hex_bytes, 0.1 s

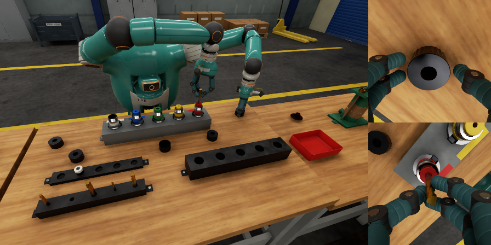R 83 382 668, -9 100 0, -87 -7 49, 0, tips 0 -9 145, 12 10 147, -12 1 144. L 304 525 753, -1 100 0, -40 0 -92, 54, tips 0 36 145, 12 -35 146, -12 -36 147. Base. Camera 549, 2 63 78, 100 -3 0

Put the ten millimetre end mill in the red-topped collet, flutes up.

7FE7FA839800800800FFF8008008008008008008008008008008008008008008008FE800800800800800800800800800800800800
